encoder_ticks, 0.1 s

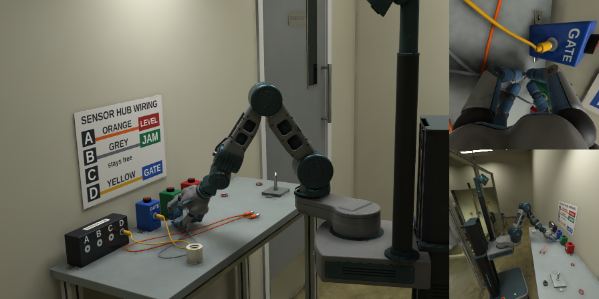R joints 34 -51 25 132 29 -14 82, 656 -116 26, 67 -28 -69, 18 -84 52, 21, tips 0 -20 158, 19 0 158, 0 20 157, -23 0 156. Torso joints 571. Base. Camera 34 1632 683, 24 -94 -22, -97 -24 -4
2431,1470,2329,3548,2375,1892,2979,21,0,-20,158,19,0,158,0,20,157,-23,0,156,571,0,0,2048

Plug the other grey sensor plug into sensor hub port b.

2431,1470,2332,3547,2373,1889,2980,12,0,-17,157,13,0,158,0,15,157,-27,0,157,571,0,0,2048
